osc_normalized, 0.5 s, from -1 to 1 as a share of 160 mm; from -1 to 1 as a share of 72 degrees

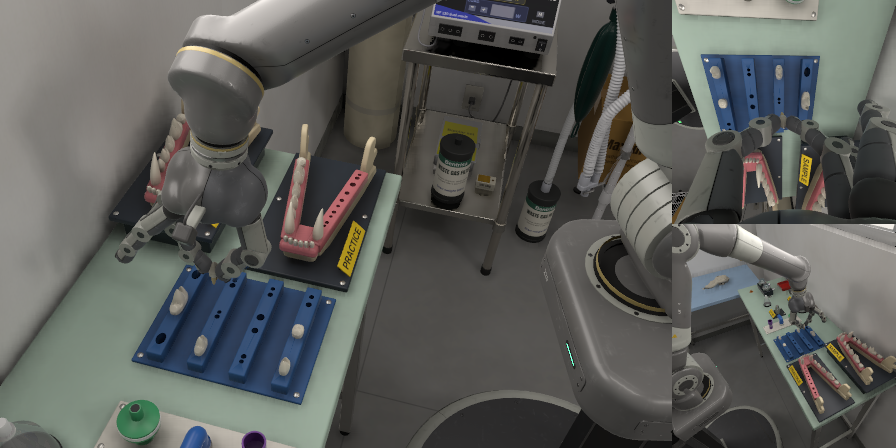R 599 -11 127, 11 -1 -99, 95 -30 11, 5, tips 0 -16 176, 30 103 173, 0 12 178, -30 95 175. Base. Camera 480 554 746, -4 -72 -70, -100 1 5

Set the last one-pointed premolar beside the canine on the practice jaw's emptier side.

[-0.192, -0.198, 0.195, 0.112, -0.190, -0.529, 1.00, 0.000, 0.000, 0.000, 0.000, -0.036, 0.015, 0.000, 0.000, 0.000, 0.000, 0.000, 0.000, 0.000, 0.000, 0.000]
